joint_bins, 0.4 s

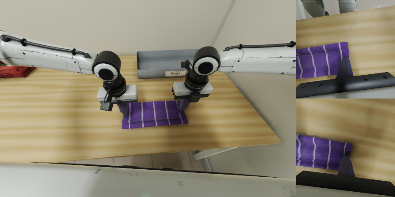R joints 100 38 -106 113 93 -78 65, 403 -142 16, 0 0 -100, 14 -99 0, 0. L joints 104 35 -110 120 94 -74 91, 367 119 16, 0 -1 -100, -14 99 -1, 0. Torso joints 273. Base. Head 3 53. Camera 144 4 434, 61 3 -80, 5 -100 0

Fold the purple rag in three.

133 128 131 129 133 125 128 28 132 127 132 128 134 124 128 28 129 128 128 128 128 128
